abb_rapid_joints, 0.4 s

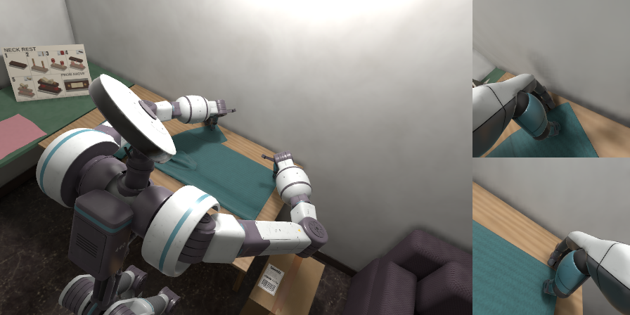R joints 79 42 -69 82 41 -55 45, 865 -254 800, -1 1 -100, 100 1 -1, 36, tips 21 30 153, 30 86 154, 6 86 155. L joints 93 21 -84 49 39 -77 95, 966 257 801, 0 -1 -100, -53 -85 1, 35, tips 22 -31 153, 30 -86 155, 6 -86 155. Torso joints 479. Base. Camera -288 -416 2027, 65 24 -72, 48 -86 15
T_ROB_R: MoveAbsJ [79.2,42.5,-69.0,82.0,41.5,-55.1,44.9], vmax, fine, tool0;
T_ROB_R: g_MoveTo 36.0;
T_ROB_R: Set_thumb [21.2,29.7,153.2];
T_ROB_R: Set_index [29.9,86.1,154.4];
T_ROB_R: Set_middle [5.7,86.2,154.6];
T_ROB_L: MoveAbsJ [93.3,20.6,-84.3,48.7,39.2,-77.3,95.1], vmax, fine, tool0;
T_ROB_L: g_MoveTo 35.0;
T_ROB_L: Set_thumb [21.8,-30.6,153.2];
T_ROB_L: Set_index [29.9,-85.9,154.8];
T_ROB_L: Set_middle [5.8,-86.1,154.6];
Set_torso [478.6];
Set_base [0.0,0.0,0.0];

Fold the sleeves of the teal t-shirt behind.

T_ROB_R: MoveAbsJ [79.0,42.6,-69.0,82.4,41.3,-55.2,45.1], vmax, fine, tool0;
T_ROB_R: g_MoveTo 10.8;
T_ROB_R: Set_thumb [23.2,49.6,148.3];
T_ROB_R: Set_index [29.9,74.2,151.5];
T_ROB_R: Set_middle [5.7,79.0,152.5];
T_ROB_L: MoveAbsJ [93.2,20.4,-84.4,48.7,38.9,-77.4,95.3], vmax, fine, tool0;
T_ROB_L: g_MoveTo 31.1;
T_ROB_L: Set_thumb [21.8,-31.7,153.2];
T_ROB_L: Set_index [29.9,-83.4,154.8];
T_ROB_L: Set_middle [5.8,-84.2,154.6];
Set_base [-0.1,0.0,0.0];
